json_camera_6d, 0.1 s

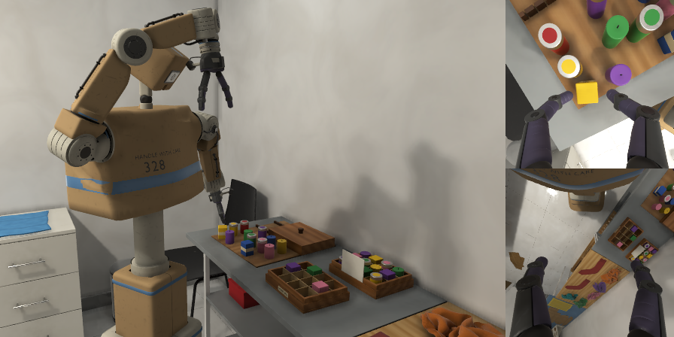R -106 -188 1233, 11 98 14, 50 -18 85, 126, tips 0 -74 146, 0 74 147. L -146 248 2071, 26 94 21, 7 20 -98, 52, tips 0 34 146, 0 -34 147. Base. Camera 781, 1 -98 -21
{"right": {"position": [-0.106, -0.188, 1.233], "rotation": [-0.862, 0.023, 0.506, 0.495, -0.176, 0.851], "gripper": 0.126, "thumb": [0.000, -0.074, 0.146], "index": [0.000, 0.074, 0.147]}, "left": {"position": [-0.146, 0.248, 2.071], "rotation": [0.962, -0.271, 0.016, 0.073, 0.199, -0.977], "gripper": 0.052, "thumb": [0.000, 0.034, 0.146], "index": [0.000, -0.034, 0.147]}, "base": [0.000, 0.000, 0.000]}

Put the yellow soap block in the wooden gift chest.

{"right": {"position": [-0.107, -0.188, 1.233], "rotation": [-0.862, 0.022, 0.507, 0.496, -0.175, 0.851], "gripper": 0.126, "thumb": [0.000, -0.074, 0.146], "index": [0.000, 0.074, 0.147]}, "left": {"position": [-0.152, 0.260, 2.081], "rotation": [0.960, -0.278, 0.040, 0.102, 0.211, -0.972], "gripper": 0.052, "thumb": [0.000, 0.035, 0.146], "index": [0.000, -0.034, 0.147]}, "base": [0.000, 0.000, 0.000]}
